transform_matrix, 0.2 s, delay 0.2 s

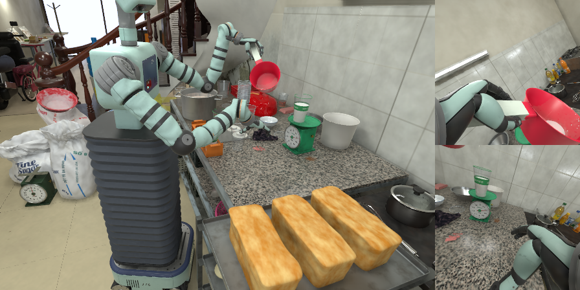R 533 25 236, -6 45 -89, 100 7 -3, 81, tips 13 -22 96, 18 101 97, 3 101 98. L 539 300 542, 43 -28 -86, -90 -5 -44, 27, tips 13 -18 104, 18 -57 105, 4 -58 105. Base. Camera 396 -1036 731, -3 88 -47, 100 5 3
right matrix: -0.045 0.997 -0.060 0.533 0.889 0.067 0.452 0.025 0.455 -0.033 -0.890 0.236; gripper: 0.081; thumb: 0.013 -0.022 0.096; index: 0.018 0.101 0.097; middle: 0.003 0.101 0.098
left matrix: -0.078 -0.898 0.433 0.539 -0.959 -0.051 -0.278 0.300 0.272 -0.437 -0.857 0.542; gripper: 0.027; thumb: 0.013 -0.018 0.104; index: 0.018 -0.057 0.105; middle: 0.004 -0.058 0.105
base: 0.000 0.000 0.000

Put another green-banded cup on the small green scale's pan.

right matrix: -0.045 0.997 -0.059 0.532 0.890 0.067 0.452 0.025 0.454 -0.032 -0.890 0.236; middle: 0.003 0.101 0.099
left matrix: -0.079 -0.897 0.435 0.538 -0.959 -0.052 -0.280 0.301 0.273 -0.439 -0.856 0.543; gripper: 0.012; thumb: 0.014 -0.037 0.100; index: 0.017 -0.045 0.102; middle: 0.004 -0.051 0.103
base: -0.004 0.001 0.130
